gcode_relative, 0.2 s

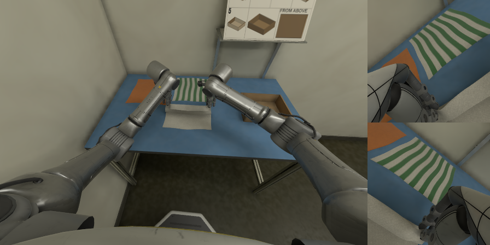R 723 -90 881, -23 0 -97, 97 0 -23, 0, tips 17 41 133, 26 54 136, 6 53 135, -11 51 131. L 724 149 881, -22 0 -97, -97 0 22, 0, tips 16 -36 133, 25 -50 134, 8 -49 134, -11 -51 131. Base. Head 5 50. Camera 134 6 1415, 64 6 -77, 9 -100 0

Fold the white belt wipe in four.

T1 G91 G1 X-10.4 Y0.9 Z-11.4 A0.3 B3.3 C-0.1 S0.0
T2 G91 G1 X-11.4 Y0.1 Z-11.1 A0.0 B3.5 C0.0 S0.0
